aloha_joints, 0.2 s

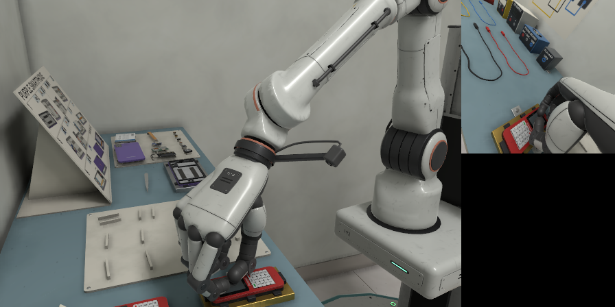R joints -10 5 116 -154 -24 159, 623 151 11, 4 2 -100, 93 36 5, 0, tips 25 54 148, 27 81 151, 9 62 100, -14 58 89, -31 56 80. Torso joints 360. Base. Camera 829 577 394, -43 -84 -34, -89 46 -1
[-0.178, 0.094, 2.022, -2.689, -0.420, 2.776, 0.00, 0.025, 0.054, 0.148, 0.027, 0.081, 0.151, 0.009, 0.062, 0.100, -0.014, 0.058, 0.089, -0.031, 0.056, 0.080, 0.360, 0.000, 0.000, 0.000]

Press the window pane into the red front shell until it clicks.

[-0.181, 0.115, 2.038, -2.696, -0.401, 2.763, 0.06, 0.024, 0.046, 0.154, 0.025, 0.087, 0.156, 0.009, 0.062, 0.101, -0.014, 0.058, 0.090, -0.030, 0.056, 0.081, 0.358, 0.000, 0.000, 0.000]
